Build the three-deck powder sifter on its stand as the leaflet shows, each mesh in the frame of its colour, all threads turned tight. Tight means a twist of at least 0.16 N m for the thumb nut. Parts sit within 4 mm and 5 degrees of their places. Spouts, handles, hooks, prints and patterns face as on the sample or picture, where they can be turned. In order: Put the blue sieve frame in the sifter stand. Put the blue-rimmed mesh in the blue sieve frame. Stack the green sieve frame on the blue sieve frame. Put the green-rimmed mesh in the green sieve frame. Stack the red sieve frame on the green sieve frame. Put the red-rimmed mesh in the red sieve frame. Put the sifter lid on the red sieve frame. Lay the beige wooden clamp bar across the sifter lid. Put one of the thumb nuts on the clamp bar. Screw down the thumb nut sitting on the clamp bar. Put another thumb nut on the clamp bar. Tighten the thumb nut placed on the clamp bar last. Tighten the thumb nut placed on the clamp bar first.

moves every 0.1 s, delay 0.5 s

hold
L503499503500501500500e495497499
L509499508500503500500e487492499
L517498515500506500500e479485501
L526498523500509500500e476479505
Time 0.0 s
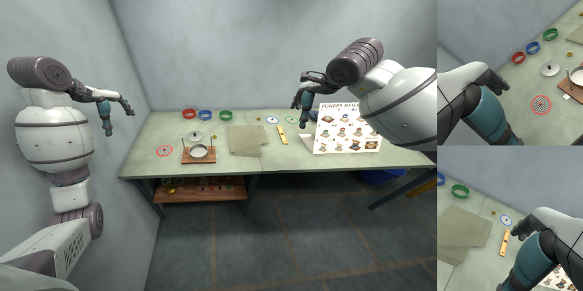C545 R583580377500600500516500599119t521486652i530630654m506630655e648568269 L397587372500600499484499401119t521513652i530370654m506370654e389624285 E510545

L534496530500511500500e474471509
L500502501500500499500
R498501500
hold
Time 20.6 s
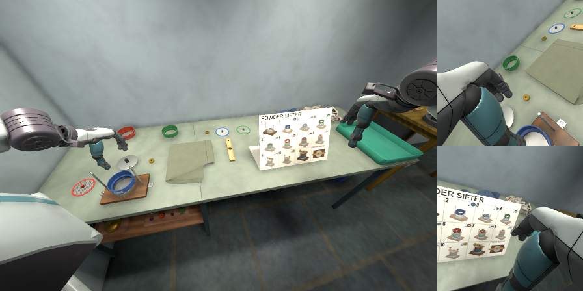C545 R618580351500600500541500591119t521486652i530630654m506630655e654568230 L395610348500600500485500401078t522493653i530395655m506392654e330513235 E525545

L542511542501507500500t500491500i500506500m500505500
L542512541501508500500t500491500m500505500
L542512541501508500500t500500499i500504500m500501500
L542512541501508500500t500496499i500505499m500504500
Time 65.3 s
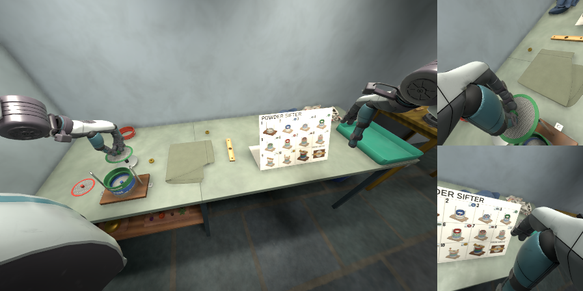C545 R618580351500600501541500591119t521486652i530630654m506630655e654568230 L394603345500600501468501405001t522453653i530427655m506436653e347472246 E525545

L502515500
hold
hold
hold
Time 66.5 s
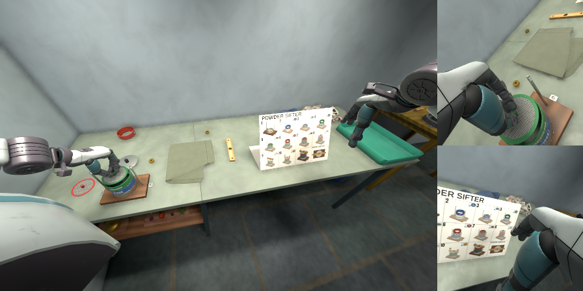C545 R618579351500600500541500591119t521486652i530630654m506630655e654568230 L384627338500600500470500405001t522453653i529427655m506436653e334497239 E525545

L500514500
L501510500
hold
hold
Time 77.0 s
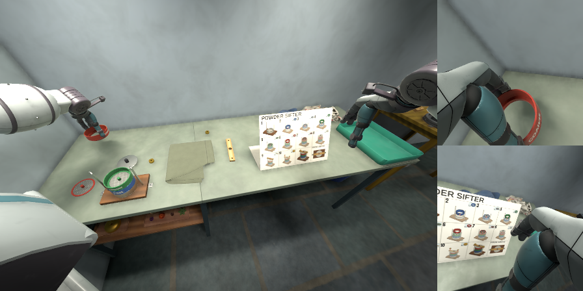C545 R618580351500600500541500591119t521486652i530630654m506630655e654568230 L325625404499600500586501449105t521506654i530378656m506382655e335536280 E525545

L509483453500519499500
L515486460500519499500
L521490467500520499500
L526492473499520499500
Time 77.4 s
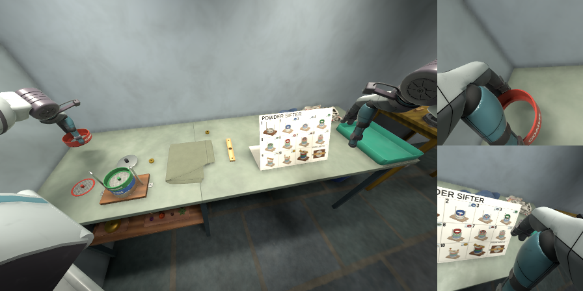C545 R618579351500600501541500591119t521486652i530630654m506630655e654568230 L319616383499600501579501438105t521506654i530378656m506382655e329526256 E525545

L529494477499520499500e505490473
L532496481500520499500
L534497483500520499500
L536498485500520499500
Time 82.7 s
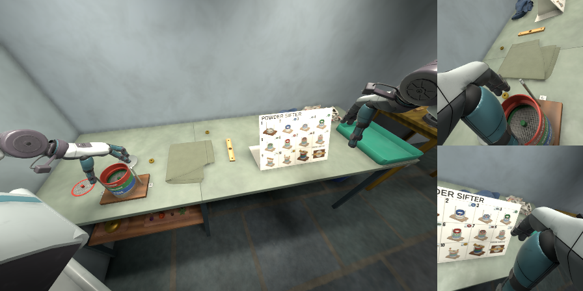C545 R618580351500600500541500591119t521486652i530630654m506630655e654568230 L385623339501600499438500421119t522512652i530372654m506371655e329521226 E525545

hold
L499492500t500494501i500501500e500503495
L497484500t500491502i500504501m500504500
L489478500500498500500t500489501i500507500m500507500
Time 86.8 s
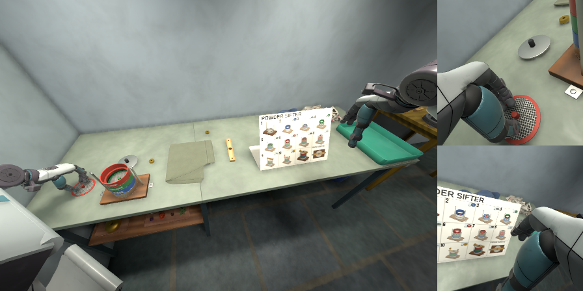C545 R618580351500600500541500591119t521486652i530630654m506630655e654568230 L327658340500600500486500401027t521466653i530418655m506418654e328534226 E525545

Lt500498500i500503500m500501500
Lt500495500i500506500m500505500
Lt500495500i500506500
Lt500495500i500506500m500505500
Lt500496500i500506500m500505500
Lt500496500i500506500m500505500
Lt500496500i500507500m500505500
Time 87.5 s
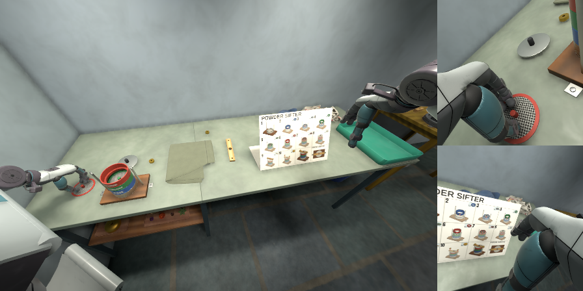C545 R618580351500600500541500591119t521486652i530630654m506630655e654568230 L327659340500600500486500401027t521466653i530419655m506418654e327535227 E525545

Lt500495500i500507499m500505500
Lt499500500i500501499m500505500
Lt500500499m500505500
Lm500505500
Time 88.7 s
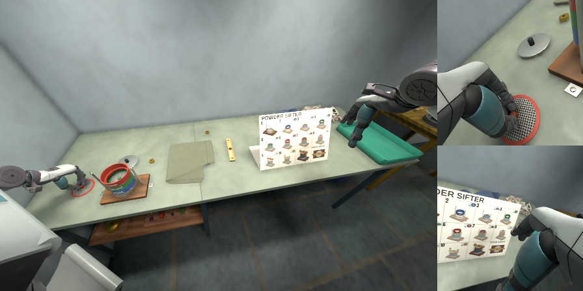C545 R618580351500600500541500591119t521486652i530630654m506630655e654568230 L327659340500600500486500401005t521457653i530430655m506433654e327535227 E525545

L515448499500506500500t500505502i500497501m500499501
L513465499t500501502i500500501m500502501
Lt500499501
L501501501500501499500t500496500
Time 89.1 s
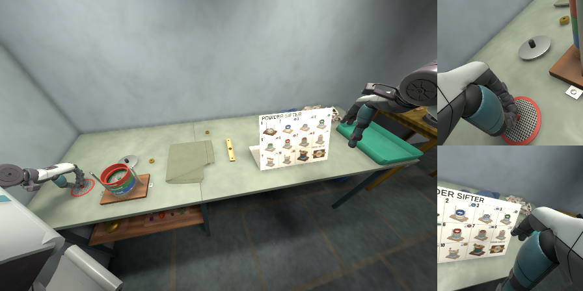C545 R618580351500600500541500591119t521486652i530630654m506630655e654568230 L327656340500600500485500401000t521450651i530435653m506433653e328534225 E525545

Lt501498499
Lt501495498i500504498m500501499
Lt501492497i500507497m500502499
L500499499t501492498i500506498m500502499
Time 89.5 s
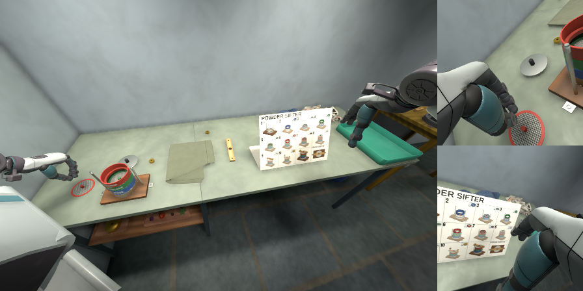C545 R618580351500600501541500591119t521486652i530630654m506630655e654568230 L331638340500600500479500402000t521453653i530434654m506433654e329527218 E525545

Lt500498500i500502500m500500501
Lm500499501
hold
L496500500t501500500i500500499m500497500
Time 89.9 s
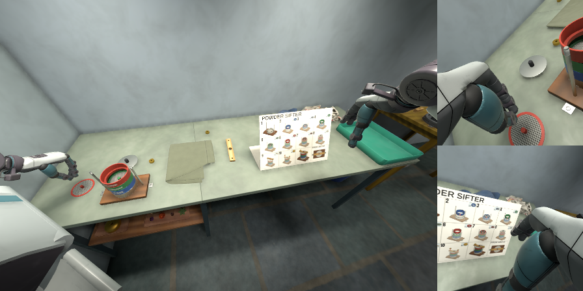C545 R618580351500600500541500591119t521486652i530630654m506630655e654568230 L332638340500600500478500402000t521451653i530435655m506435654e329528217 E525545

L492499499t501507500i500492500m500490500
L488505499t500514500i500490499m500485500
L487515499t500514500i500484500m500485500
L490525500
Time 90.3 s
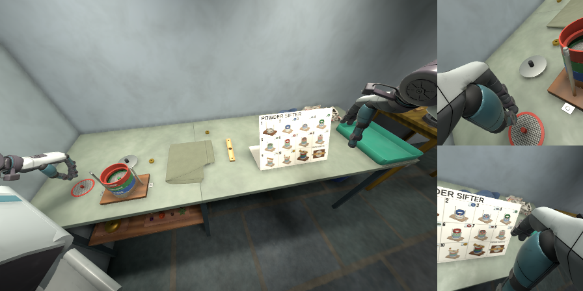C545 R618580351500600500541500591119t521486652i530630654m506630655e654568230 L331638340500600500478500402000t521450653i530435655m506436654e329528217 E525545

L495530501
L499527501
L500520500500500501500
L501510500
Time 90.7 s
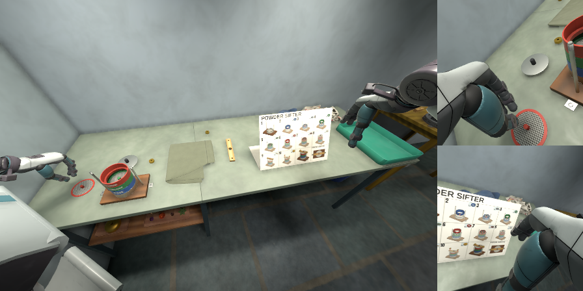C545 R618580351500600501541500591119t521486652i530630654m506630655e654568230 L328639340500600500478500402012t521459653i530428654m506425654e329530217 E525545

L501504499
L500500500
hold
hold
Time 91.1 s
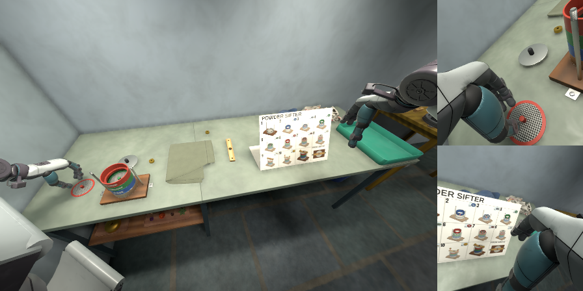C545 R618580351500600500541500591119t521486652i530630654m506630655e654568230 L326650340501600500478500402026t521465653i530418654m506418654e328537219 E525545

L501504501
L501509501
L501514501
L500516500
L499514500
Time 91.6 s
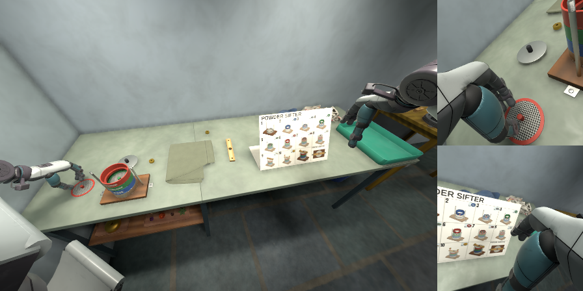C545 R618580351500600500541500591119t521486652i530630654m506630655e654568230 L326652339500600500478500402027t521465653i530418654m506418654e328537221 E525545

L499510499
hold
hold
hold
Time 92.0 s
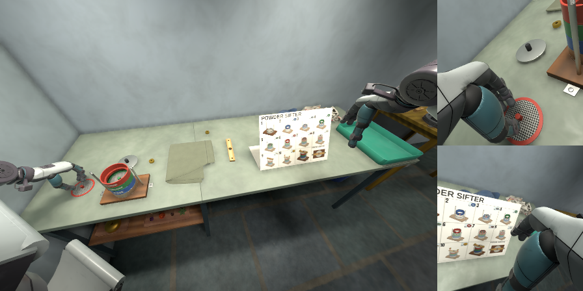C545 R618580351500600500541500591119t521486652i530630654m506630655e654568230 L326655340500600500478500402027t521465653i530418654m506418654e328539222 E525545

hold
L500501500
L500502500
L500502500
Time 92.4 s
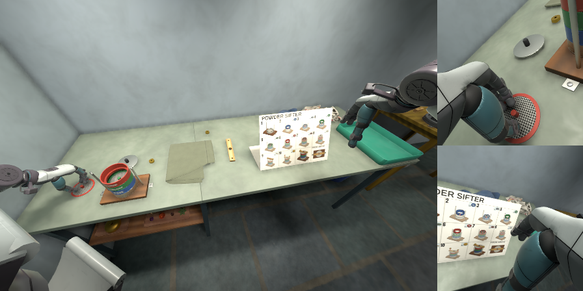C545 R618580351500600500541500591119t521486652i530630654m506630655e654568230 L326659340500600500478500402027t521465653i530418654m506418654e328541223 E525545

L500502500
L500502500
hold
L500500500
Lt500501500
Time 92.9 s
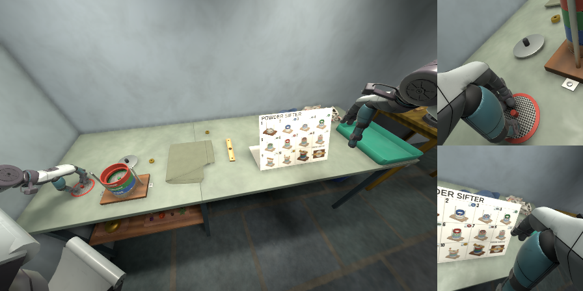C545 R618580351500600500541500591119t521486652i530630654m506630655e654568230 L326660340500600500478500402027t521465653i530418654m506418654e328541223 E525545

hold
hold
hold
hold
Lt500499500i500501500m500501500
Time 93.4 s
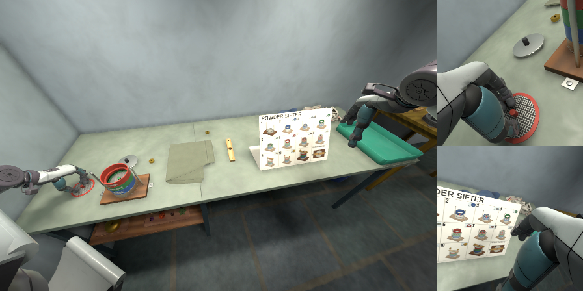C545 R618580351500600500541500591119t521486652i530630654m506630655e654568230 L326660340500600500478500402027t521466653i530418654m506418654e328542223 E525545

Lt500496500i500504500m500504500
hold
Lt500496500i500504500m500504500
Lt500497500i500505500m500504500
Lt500497500m500504500
Lt500497500i500505500m500504500
Lt500497500i500505500m500504500
Lt500497500i500505500m500504500
Lt500496500i500505500m500504500
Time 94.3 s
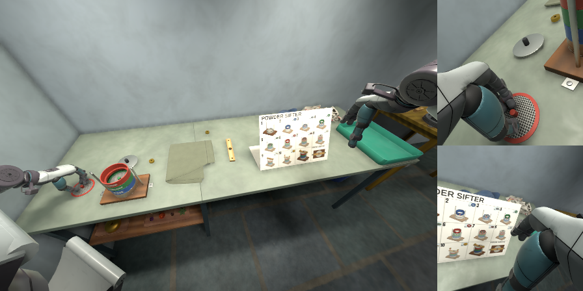C545 R618580351500600500541500591119t521486652i530630654m506630655e654568230 L326660340500600500478500402020t521462653i530422654m506422654e328542223 E525545

Lt500501500i499500500m500505500
Lm500505500
Lm500505500
Lt500497500i500504499m500499500
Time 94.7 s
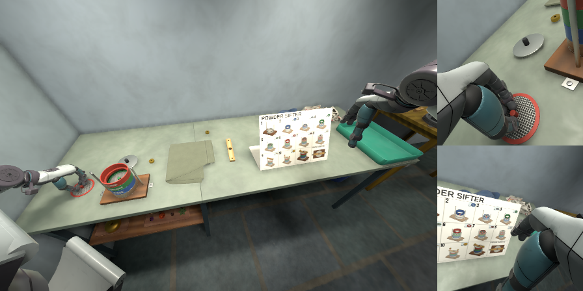C545 R618580351500600500541500591119t521486652i530630654m506630655e654568230 L326660340500600500478500402011t522459653i530427655m506427654e328542223 E525545

Lt501493498i500506498m500499499
Lt501490498i500508498m500500499
Lt501490497
hold
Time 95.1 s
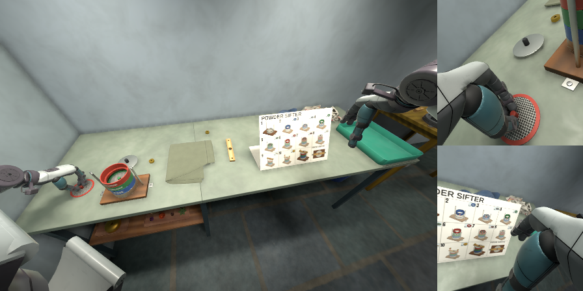C545 R618580351500600500541500591119t521486652i530630654m506630655e654568230 L326660340500600500478500402008t521459653i530428655m506432654e328542223 E525545

Li500508498
Li500508497
hold
hold
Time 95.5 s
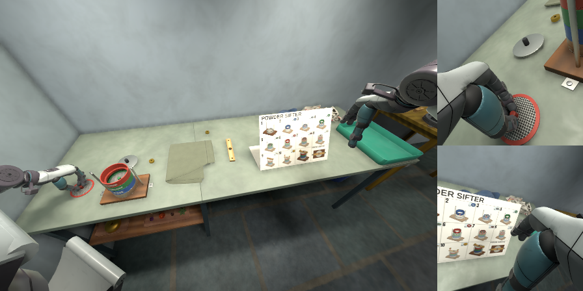C545 R618580351500600500541500591119t521486652i530630654m506630655e654568230 L326660340500600500478500402006t521457653i530430655m506433654e328542223 E525545

L500493500
L501483500500501500500
L502469500500502500500
L505459500500503500500
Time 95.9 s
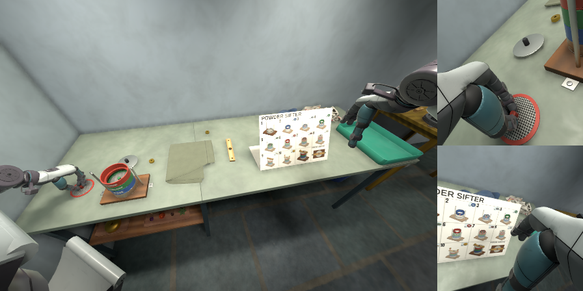C545 R618580351500600500541500591119t521486652i530630654m506630655e654568230 L326660340500600500478500402004t521457653i530430655m506434653e328542223 E525545

L511452499500504500500
L518450499500505500500
L524450499500506500500
L527452499500506499500
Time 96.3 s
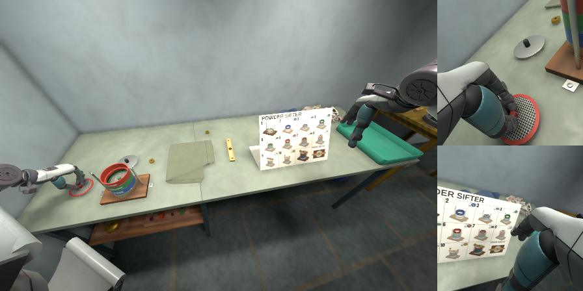C545 R618580351500600500541500591119t521486652i530630654m506630655e654568230 L327657339500600500478500403004t521457653i530430655m506434653e328540222 E525545

L529453499500506499500
L529453499499506499500
L531455499499507500500t503492498
L534458500500507499500
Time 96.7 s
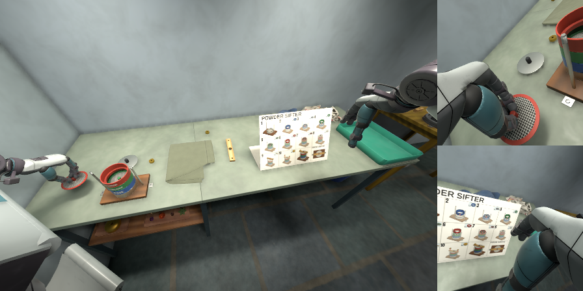C545 R618580351500600500541500591119t521486652i530630654m506630655e654568230 L330639340499600500473500404004t521457653i530430655m506434653e329532216 E525545

L540465499500507499500
L546472499500507499500
L552484499500507499500e500492506
L554494499500507499500e499494511
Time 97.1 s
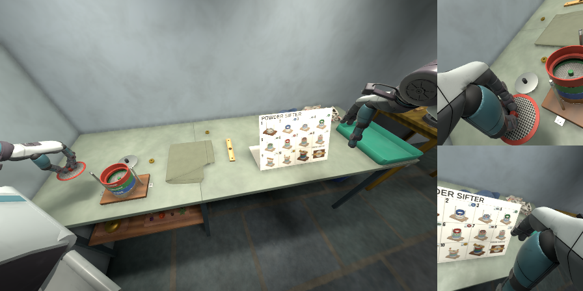C545 R618580351500600500541500591119t521486652i530630654m506630655e654568230 L342620339499600500465500406004t521457653i530430655m506434653e331523212 E525545

L552508499500506499500e498495517
L547520499499505500500e496496521
L534532499500504499500e496501524
L520539500e496504523
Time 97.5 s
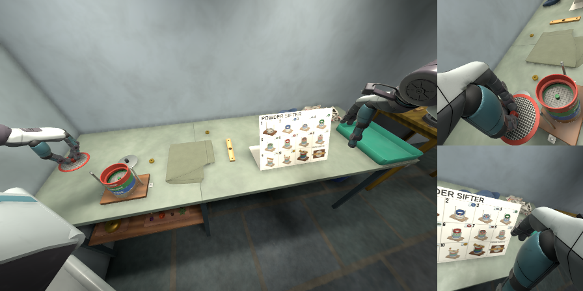C545 R618580351500600500541500591119t521486652i530630654m506630655e654568230 L358605339499600500456500410004t521457653i530430655m506434653e332517210 E525545

L507535499500501499500
L502525500
L500512500
hold
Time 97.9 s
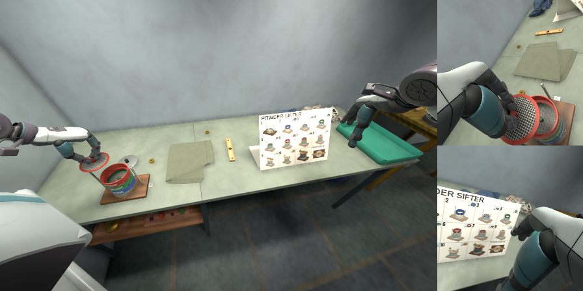C545 R618580351500600500541500591119t521486652i530630654m506630655e654568230 L378607339500600500448500414004t521457653i530430655m506434653e331514216 E525545

hold
hold
L499500500
L500503500
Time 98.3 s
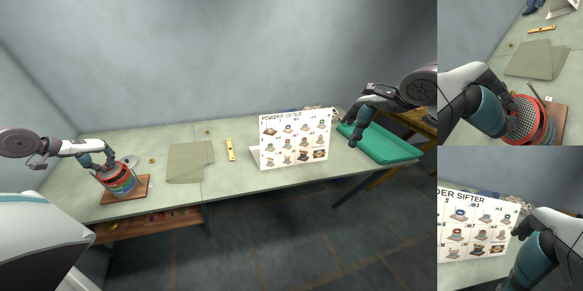C545 R618580351500600500541500591119t521486652i530630654m506630655e654568230 L384620338500600500446500416004t521457653i530430655m506434653e330515224 E525545

L502507502501500500500
L503511502
L502515502
L501517501
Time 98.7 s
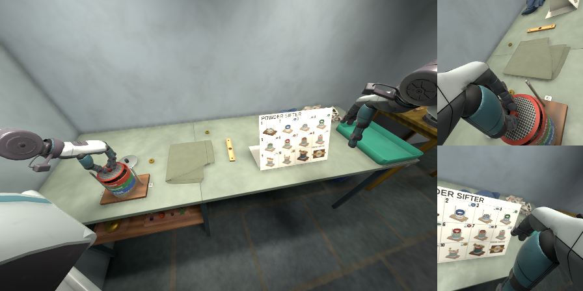C545 R618580351500600500541500591119t521486652i530630654m506630655e654568230 L384621339500600500446500416004t521457653i530430655m506434653e330516225 E525545

L500518500e498506508
L500514500
L500511499
L500506500t504491498i499509497
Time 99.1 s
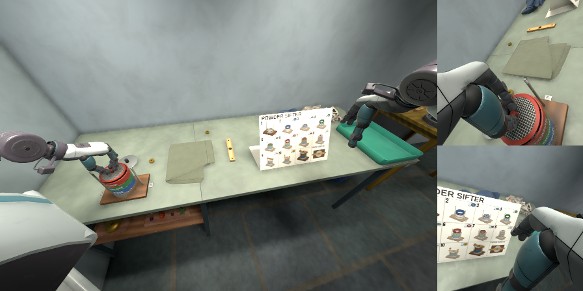C545 R618580351500600500541500591119t521486652i530630654m506630655e654568230 L384624339500600501446501416004t521457653i530430655m506434653e330516226 E525545

hold
hold
hold
Lt502494499i500507498
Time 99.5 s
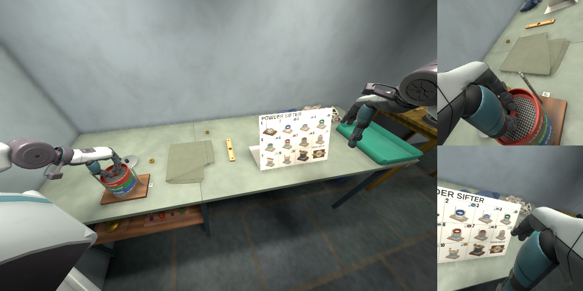C545 R618580351500600500541500591119t521486652i530630654m506630655e654568230 L384631339500600501446501416004t521457653i530430655m506434653e329518230 E525545

Lt500498499i500502499
Lt500501500i500499500
Lm500499500
Lt500501500i500499500m500498500
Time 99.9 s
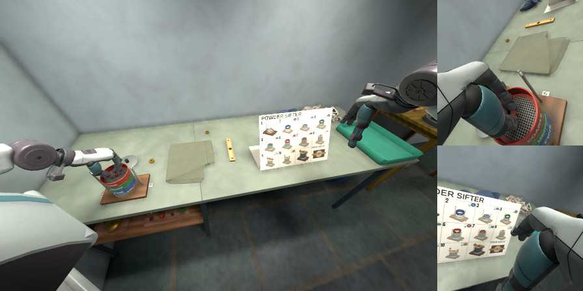C545 R618580351500600500541500591119t521486652i530630654m506630655e654568230 L384632339500600501446501416004t522457653i530429655m506434653e329518231 E525545

L500499500t500501500i500499500
L500496500t500503500i500497500m500496500
L500492500t500506500i500493500m500491501
L500487499t500509500i500491500m500487501
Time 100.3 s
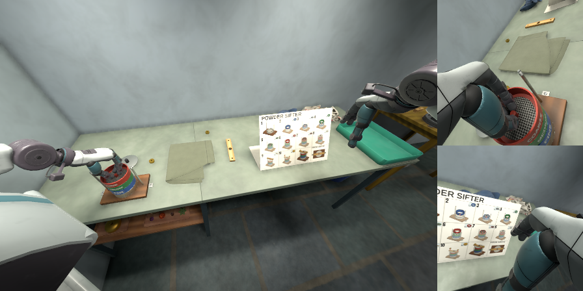C545 R618580351500600500541500591119t521486652i530630654m506630655e654568230 L384632339500600501446501416006t522458653i530428655m506434653e329518231 E525545

L500484500i500492500m500488501
L501488500t500504500
Lt500501500
hold
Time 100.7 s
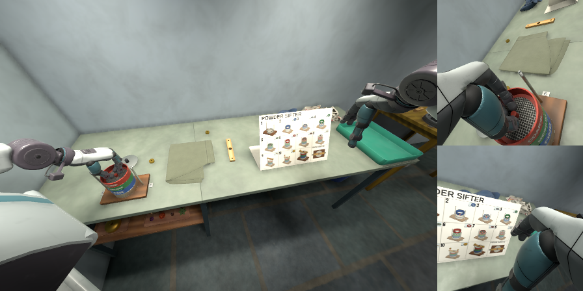C545 R618580351500600500541500591119t521486652i530630654m506630655e654568230 L384631339500600501446501416011t522460653i530426655m506431653e329518231 E525545

Lm500499500
Li500500499
L500496500i500499499
L499489500
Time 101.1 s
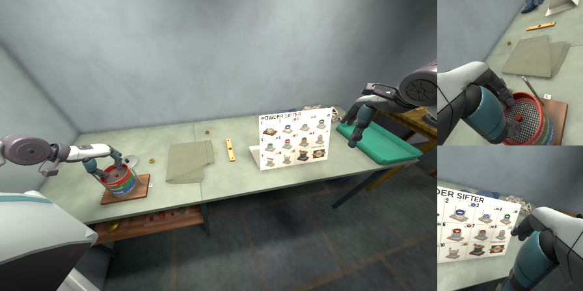C545 R618580351500600501541500591119t521486652i530630654m506630655e654568230 L384626339500600501446501416030t522468653i530417655m506418654e329516228 E525545

L495487509500501500500
L489492525500503500500e496515509
L483498540500506500500
L479501548500507500500
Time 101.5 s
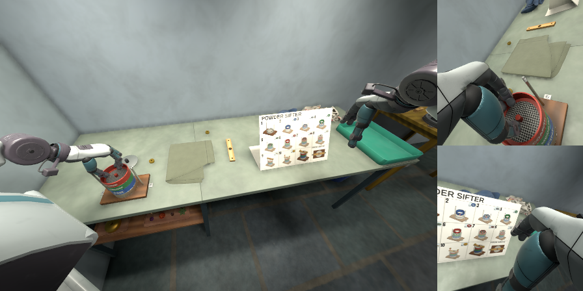C545 R618580351500600500541500591119t521486652i530630654m506630655e654568230 L385626339500600501446501416030t522468653i530417655m506417654e329516228 E525545

L478501551500507500500
L478500550500507500500
L479502549500507501500
L479507548500507501500
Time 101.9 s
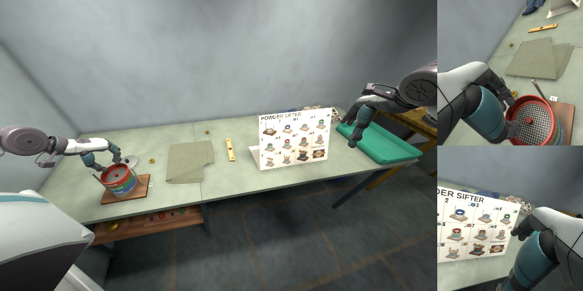C545 R618580351500600501541500591119t521486652i530630654m506630655e653568231 L381622346500600501444501417031t522468653i530416654m506417654e329518229 E525545

L483520540500507501500
L488536527500506501500
L494546514500504501500
L497548505501503501500e504514520
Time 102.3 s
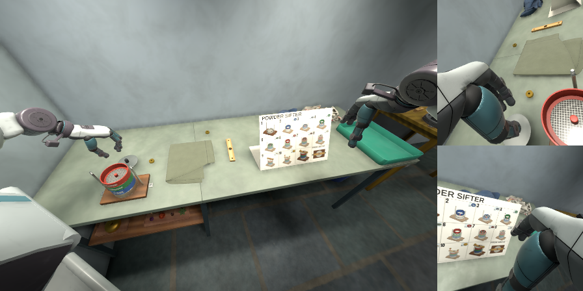C545 R618580351500600500541500591119t521486652i530630654m506630655e654568230 L373622365501600500436501423031t522468653i530416654m506417654e328528243 E525545

L499540500501503501500e504510516
L500530499e503507512
L501519499500501500500
hold
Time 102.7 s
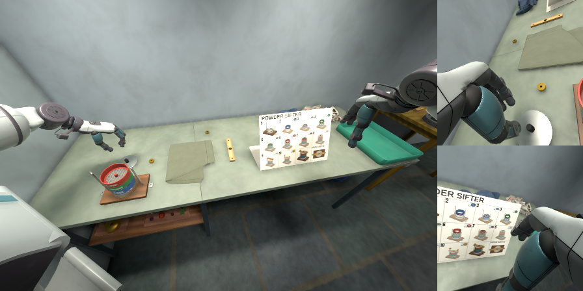C545 R618580351500600500541500591119t521486652i530630654m506630655e654568230 L367632379501600500429500430031t522468653i530416654m506417654e329535260 E525545

hold
hold
hold
L499506500
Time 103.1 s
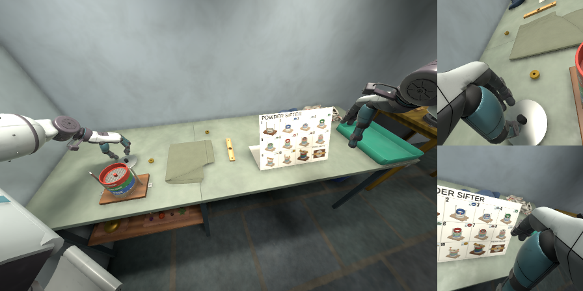C545 R618580351500600500541500591119t521486652i530630654m506630655e654568230 L366647380500600500426500432031t522468653i530416654m506417654e331539267 E525545

L498512501
L499519501
L500521501
L500519500
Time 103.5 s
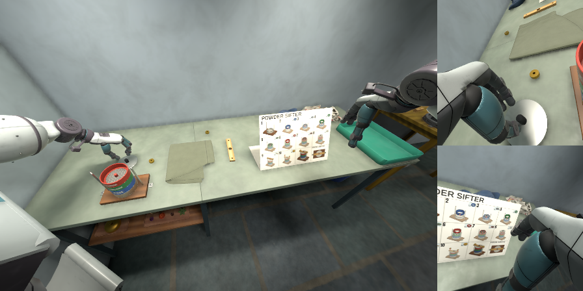C545 R618580351500600500541500591119t521486652i530630654m506630655e654568230 L366648380500600500426500432031t522468653i530416654m506417654e331540268 E525545

L500512500
hold
L501501500
hold
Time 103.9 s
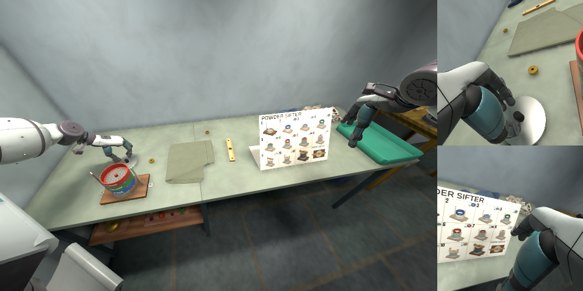C545 R618580351500600500541500591119t521486652i530630654m506630655e654568230 L366653380500600500426500432031t522468653i530416654m506417654e332540270 E525545

hold
Lt500496500i500502500m500504500
Lt500495500i500504500m500505500
Lm500505500
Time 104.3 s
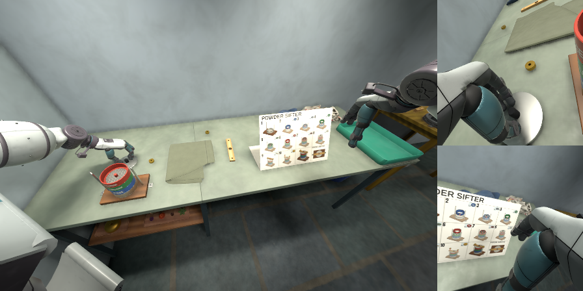C545 R618580351500600500541500591119t521486652i530630654m506630655e654568230 L366657380500600500426500432031t522468653i530416654m506417654e332541273 E525545

Lt499496500i500504500m500505500
Lt499496500i500504500m500505500
Lt500496500i500504500m500505500
Lt500496500i500504500m500505500
Lt500496500i500504500m500505500
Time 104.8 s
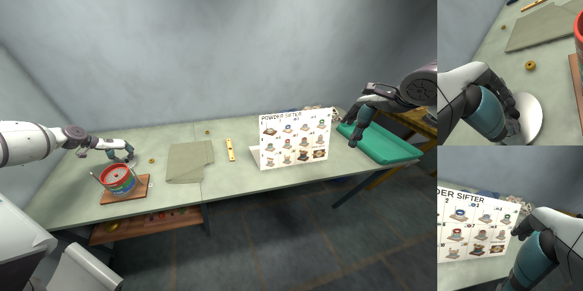C545 R618580351500600500541500591119t521486652i530630654m506630655e654568230 L366658380500600500426500432024t522464653i530418654m506420655e332541273 E525545

Lt500498500i500499500m500505500
Lt500501500m500505500
Lm500505500
Lt500496499i500503500m500500499
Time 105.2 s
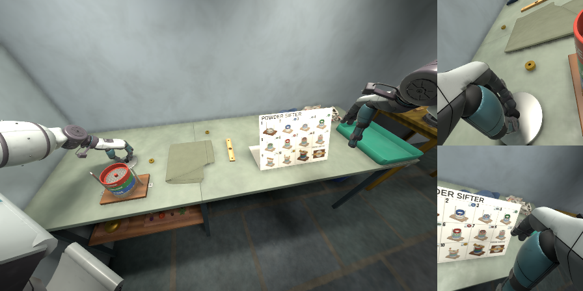C545 R618580351500600500541500591119t521486652i530630654m506630655e654568230 L366658380500600500426500432015t521460653i530423654m506426655e332541273 E525545

Lt501491498i500506499m500500499
Lt501487496i500509498m500501498
L500496500
L500489500500499500500t501489497i499509497
